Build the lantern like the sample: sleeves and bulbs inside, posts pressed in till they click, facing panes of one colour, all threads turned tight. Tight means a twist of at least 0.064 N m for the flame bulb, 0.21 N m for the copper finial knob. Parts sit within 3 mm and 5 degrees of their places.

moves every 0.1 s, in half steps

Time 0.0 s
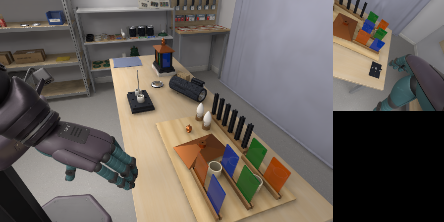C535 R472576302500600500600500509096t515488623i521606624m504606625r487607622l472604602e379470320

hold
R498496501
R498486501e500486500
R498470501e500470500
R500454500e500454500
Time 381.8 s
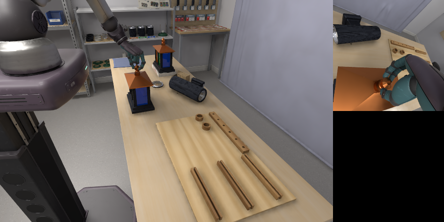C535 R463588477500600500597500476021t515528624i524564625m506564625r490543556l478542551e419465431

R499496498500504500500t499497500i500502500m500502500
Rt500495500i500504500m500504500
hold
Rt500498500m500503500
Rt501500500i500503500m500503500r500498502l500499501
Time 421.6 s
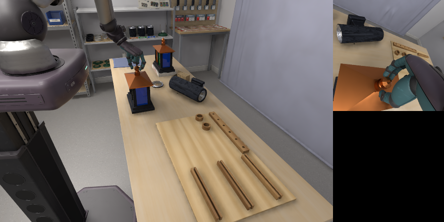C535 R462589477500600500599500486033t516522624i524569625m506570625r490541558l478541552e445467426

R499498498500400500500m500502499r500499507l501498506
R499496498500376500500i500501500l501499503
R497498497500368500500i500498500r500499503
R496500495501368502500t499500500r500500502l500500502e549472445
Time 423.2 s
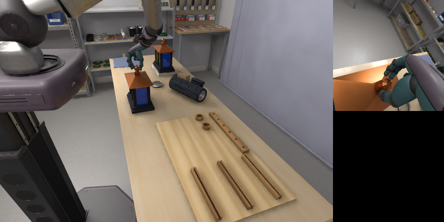C535 R462589477500600500412501548033t515523624i524571625m506571625r490540566l479539559e488483396

hold
hold
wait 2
R499500498500502500500t500503500i500498500m500497500
R500500500500504500500t500504500i500496500m500496500
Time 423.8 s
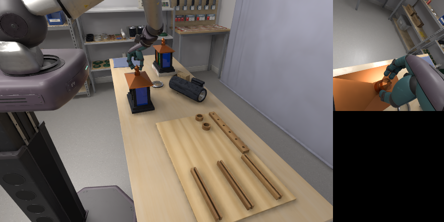C535 R462589477500600500412500547032t515523624i524571625m506570625r490540566l479539559e489484397

Rt500504500m500496500
R499500498500510500500t500504500i500496500m500496500
R497498499500548500500t500499500i500496500m500496500
R497498499500590500500t500498500i500496500m500496500
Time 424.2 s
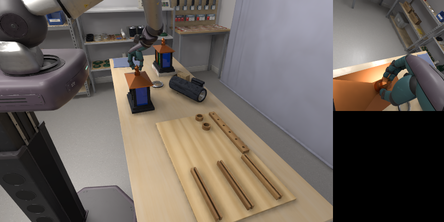C535 R463589477500600500416500555025t515526624i524565625m506565625r490540566l479539559e489483396

R497498499500622500500i500496500m500496500
R499498496500636500500i500496500m500496500
R499498496501642497500i500496500m500501500
R501498496501642497500i500496500e384416574
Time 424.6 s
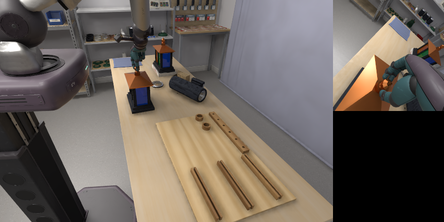C535 R462589477499600499475501597024t515523624i524561625m507564626r490540566l479539559e480469396

R502498495501638497500i500496500
R506498494501634497500i500495500
R507496495499630496500t500505499i499499499m500497499r500500499e354466593
R505496496499628496500t501510498i499497498m499494498r500500497l500500498e381488577
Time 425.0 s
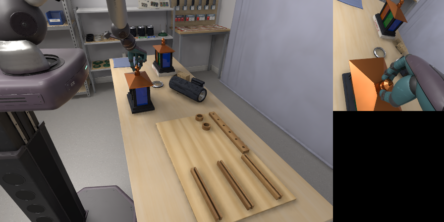C535 R462589478499600500551500586022t515525624i524558626m507566626r490540566l479539559e458459411

R502496495499628498500t501514497i498495497m499492497
R502498493499632498500t500509499i499496499m500496499r500500497l501500497
R499498492497638499500t500509498i499496499r500500497
R497498491496640501500r500500497l501500498
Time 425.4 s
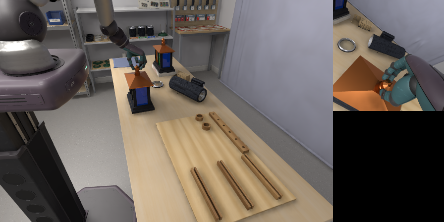C535 R463589478500600501596499527021t515525624i524559625m506564625r490540562l479539556e446462421

R493500492496616501500t500511497i499495498m500496498r500500497l500500498
R493500492498572501500t500511497i499494498m499494497r500500497l500500498
R493498492498532501500t500511497l500500498
R493498492i498493498r500501497l500501498
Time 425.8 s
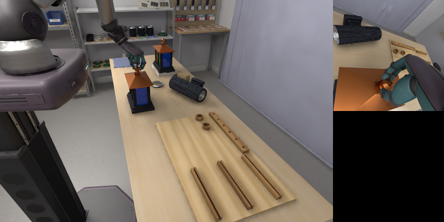C535 R463589478500600500597500476020t516527624i525560625m506565625r490540559l479540554e446468427

Rl500501498
hold
R497498497500500500500
Rt498510498i498491497r500501499l500501499
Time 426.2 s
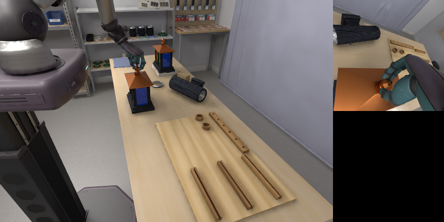C535 R463589478500600500597500474020t516527624i524561626m506564625r490541557l479541552e446469427

hold
R497498497
R499498498500500500500r499502499
hold
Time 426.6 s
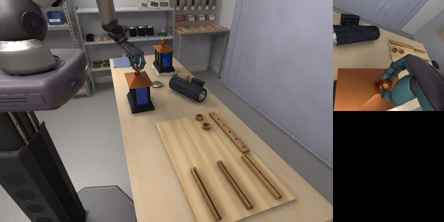C535 R463589478501600500596499474020t516527624i524560626m506564625r490542556l478542551e446469427

R497498497
R497498497
R499498498500500500500
hold
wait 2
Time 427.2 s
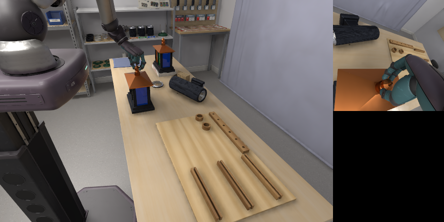C535 R464589478501600500596499473020t515527624i524559625m506564625r490543556l478542551e446469427

hold
R496498495500496500500t499506499i499496499m500497499
R493498492501494502500t500501500i500499500m500499500
Rt500498500i500502500m500502500
R493500492501496502500t500496500i500504500m500504500
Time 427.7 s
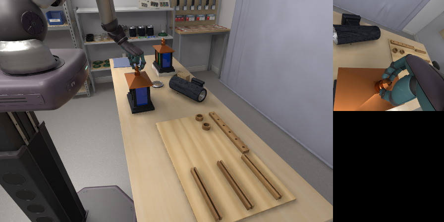C535 R463589477500600500597500475024t515525625i525562626m506566625r490543556l478542551e446468427

R493500492500486500500t499494499i500510499m500506499r500499502l500499501
R493500492500470500500t500497500i499510499m500504500r500498504l500499504
R496498495500434500500r500499503l500499503
R499498498500400500500t500501500i499502500m501501500r500499506l501499505
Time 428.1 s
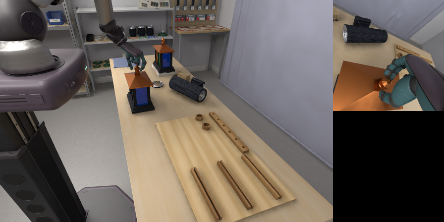C535 R463589477500600500600500498035t515522624i524573625m506571625r490541559l478540554e446466425

R499496498500376500500i500499500
R499498496500368500500t500501500i500498500r500500504l500500503
R494500494498366501500r500500502l500500502e549474445
R494500494498368501500r500500502e587492434
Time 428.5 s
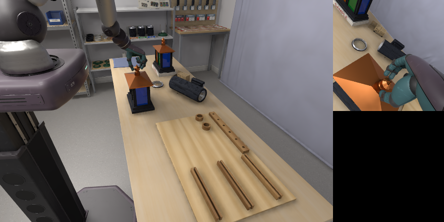C535 R463589477500600499574500567033t515523624i524571625m507571625r490541564l478540558e449459417

R494500494500368500500e618510419
R498498494501366502500l501500501e636530409
R500498494501364502500r500499501
R501496496503364501500l501499501
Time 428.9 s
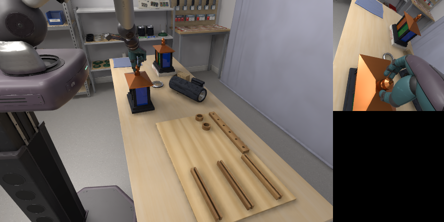C535 R462589477500600498505502600033t515523624i524571625m507571625r490540566l479540559e469462403

R503498497503364501500
R503498497503364501500
R506498498503364501500
R506496498503368501500e546588511
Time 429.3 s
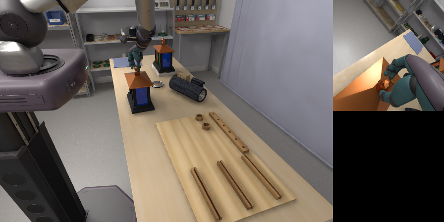C535 R462589476501600499432501574033t515523624i524571625m507571625r490540566l479539560e485475394

R506498498503404501500
R503498497501446502500
hold
hold
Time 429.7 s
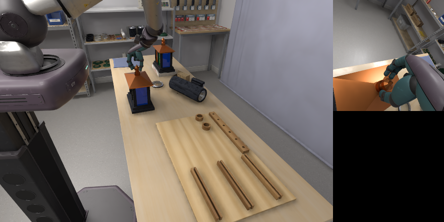C535 R462589476500600500412500547033t515523624i524571625m507571625r490540566l479539560e489483397

hold
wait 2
R500498500502502499500t500504500i500496500m500496500
R501496504t500505500
Ri500496500m500496500
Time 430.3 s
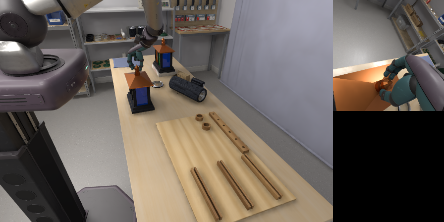C535 R463589477500600500412500548027t515526624i524568625m507568625r490540566l479539560e489483397

R501496502500502500500t500504500i500496500m500496500
R497498499t500499500i500496500m500496500
R497498499500506500500i500496500m500496500
R497498499500528500500t500508498i499498499m500498499
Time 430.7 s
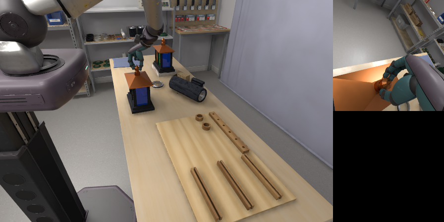C535 R463589477500600500413500549024t515525625i524564625m507565625r490540566l479539560e489483397

R499498498500552500500t502523494i499493498m499493497r500501498l500501498
R499498496500572500500t503535486i498487495m499487494r500500497l500500497
R497498499502580499500t504536484i498484494m499485493r500500497l501500497
R497498499502582499500t504535485i497483494m499483493r500500497l501500497
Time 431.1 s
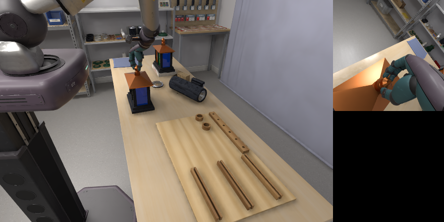C535 R463589477500600500435500576019t515529624i524563625m506564625r490540563l479539557e487477393

R497498499499582498500r500500497
R497498499499580498500r500500497l500500498
R498498501500582500500r500500497l500500498
R497498499502582499500
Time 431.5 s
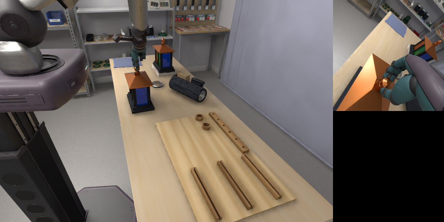C535 R463589477500600499477501597019t515529624i523563625m505563625r490540560l479539554e480469396

R499498498502582499500t505535484r500501497l500501498
R497498499499580498500
R498498501499580498500e406464564
R498498501499582498500r500501499l500501499
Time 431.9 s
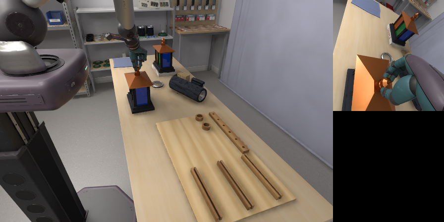C535 R463589477500600500524500597019t515529624i523563625m505563625r490541557l479540552e466461405

R499498498499582498500
R499498498499582498500
R499498498499578498500r499501499l500501499
R497498499500556500500
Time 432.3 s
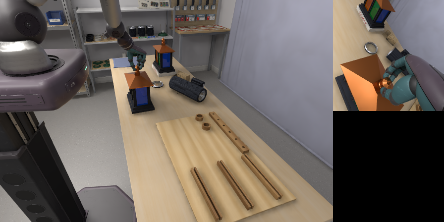C535 R463589477500600500565500576019t515529624i523563625m505563625r490542557l478541551e451458415

hold
hold
hold
hold
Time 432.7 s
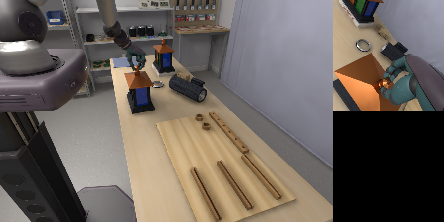C535 R463589477500600500575500566019t515529624i523564625m505564625r490542556l478542551e448458417

R499498498500514500500
R499498498500528500500
R499498498502548499500e488510519
R499498498499560498500
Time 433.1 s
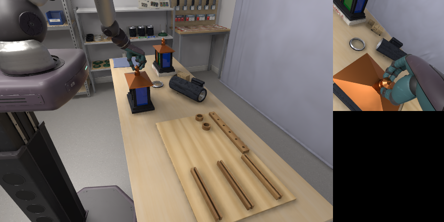C535 R463589477500600500585500552019t515529624i523563625m505563625r490542556l478542551e446459418

R499498498500568500500
R499498498500572500500
R499498498500574500500t503535485m501484492r500501500
R499498498500574500500
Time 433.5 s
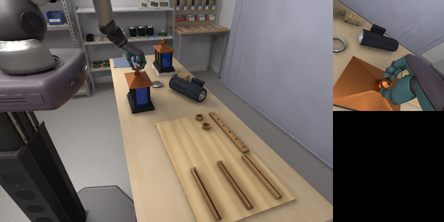C535 R463589477500600500599500513019t514529624i523563625m506564625r490542556l478542551e444463423

R499498498498574501500
R499498498500570500500
R499498498500550500500
hold
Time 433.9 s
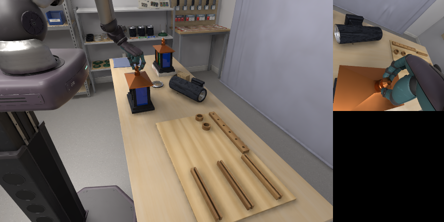C535 R463589477500600500597500477019t513529624i524563625m507564625r490543556l478542551e445468427

hold
Rt506535485
hold
hold
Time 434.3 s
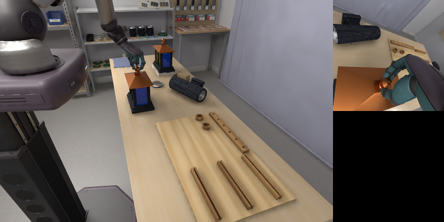C535 R463589477500600500597500476020t514529624i524563625m507564625r490543556l478542551e445468427

Rt503518494i499491497m499491496
Rt499500500i500499500m500499500
Rt500498500i500502500m500502500
R497498499500496500500t500496500i499504500m500504500
R497498497500486500500t500494500i499508500m500507500r500499502l500499501
R499498496500470500500t501494500i500507500m500506500r500499504l501497503
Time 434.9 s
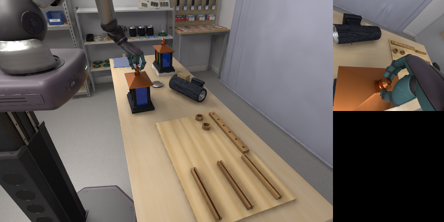C535 R463589477500600500598500478029t513524624i523568625m507569625r490542557l478542551e445468427

R501498496500434500500t501497500i500503500m500502500l500499504
R501498497500402500500t501500500r500499506l501499503e498458465
R499498498500378500500m499499500r500499505l500501504
R497498497500368500500t501501500r500499505l501499504
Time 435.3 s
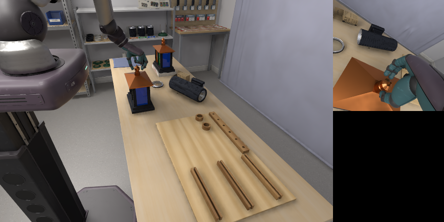C535 R463589478500600500597500525034t514522624i524571625m507571625r490541563l478540556e445462422

R494500494500370500500r500500502l501499504e549472447
R493500492498374501500r500500502e588490436
R495500491498376501500e621510422
R498500494501372502500
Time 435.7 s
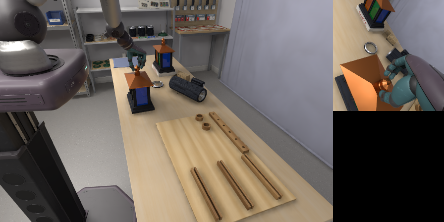C535 R463589477501600499554501584034t515522624i523571625m506571625r490540566l479539559e456459412

R499498496501368502500
R501496497503364501500
R503496497503364501500
R505498496503364501500
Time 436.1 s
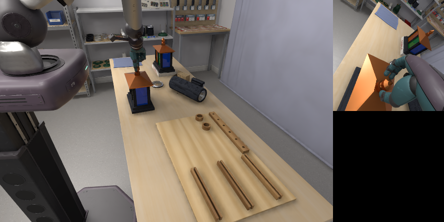C535 R462589477500600499479501598034t515522624i523571625m506571625r490540566l479539560e478468397

R506498498503366501500e577594473
R506498498503366501500
R504496499503396501500
R503498497501440502500
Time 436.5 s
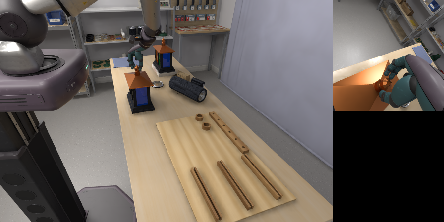C535 R463589477501600500418500557034t515522624i523571625m506571625r490540566l479539560e489482395

hold
hold
R497498499500498500500
hold
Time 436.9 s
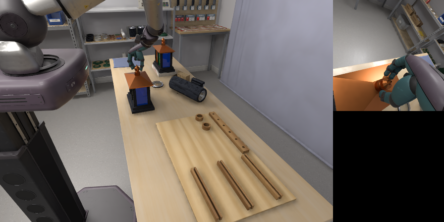C535 R463589477500600500412500548034t515522624i523571625m506571625r490540566l479539560e489484396

hold
R497498499t500505500i500496500m500495500
R496500499500502500500
Ri500496500m500495500
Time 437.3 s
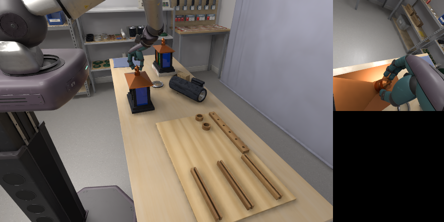C535 R463589477500600500412500548027t515526624i523568625m506567625r490540566l479539560e489484396

Rt500504500i500496500m500495500
R497498499500502500500t500499500i500496500m500495500
R497498499500506500500i500496500m500499500
R497498499500528500500i500495500
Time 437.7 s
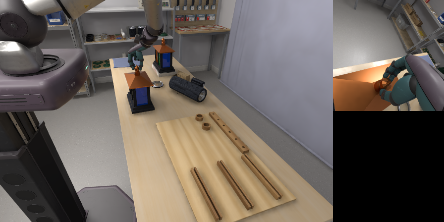C535 R463589477500600500413500549024t515525625i524564625m506564626r490540566l479539560e489484396

R499498498500554500500t500503499i500501500m500498499
R499498496500574500500t501516496i499495498m500492497r500500498l500500499
R501498496502582499500t502523493i499492497m500489496r500500497l500500497
R499498496502582499500t504525492i498489496m499488495l501500497
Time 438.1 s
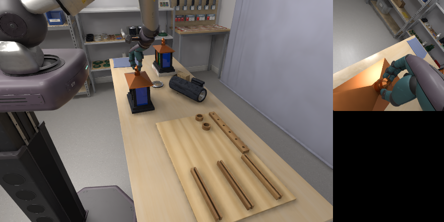C535 R463589477500600500436500577021t514527624i524563625m506563625r490540565l479539558e487478393

R499498496502578499500t505527491i498488496m499486494r500500497
R497496497500556500500t505530489i498486495m499485493r500500497l501501497
Rt505533487i498484494m500484492
Rt505534486i497483494m500483492r500500497l500500498
